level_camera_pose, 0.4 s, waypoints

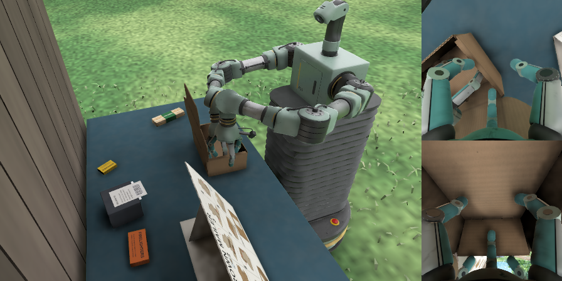R 21 821 966, 10 91 -39, 95 -21 -24, 92, tips 0 -56 147, 51 23 147, -44 24 147. L 38 751 888, 0 100 1, 23 1 -97, 74, tips 0 46 146, 39 -20 145, -40 -22 146. Base. Camera 853, -2 61 79, 100 3 0
R505705492510591461595479476092t500500500i500500500m500500500 L510688472500600501523501403074t500500500i500500500m500500500 B500500500

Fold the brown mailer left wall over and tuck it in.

R506705491509591460595480476087t500504499i495503500m498502499 L510693472500600500523500403077i502495503m500498501
